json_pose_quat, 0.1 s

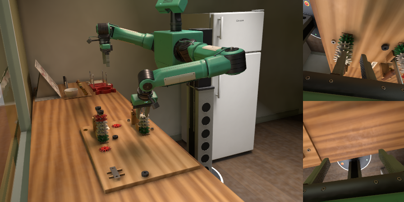R 493 -86 310, 0 0 -100, 0 -100 0, 110. L 436 468 142, 0 -46 -89, 100 2 -1, 31. Base. Camera 768 1620 580, -30 -91 -30, -95 32 -4
{"right": {"position": [0.493, -0.086, 0.310], "rotation": [0.001, 1.000, 0.000, 0.000], "gripper": 0.110}, "left": {"position": [0.436, 0.468, 0.142], "rotation": [0.163, 0.679, 0.696, -0.169], "gripper": 0.031}, "base": [0.000, 0.000, 0.000]}

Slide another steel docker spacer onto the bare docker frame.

{"right": {"position": [0.494, -0.086, 0.310], "rotation": [0.001, 1.000, 0.000, -0.001]}, "left": {"position": [0.455, 0.459, 0.140], "rotation": [0.149, 0.733, 0.638, -0.183]}}
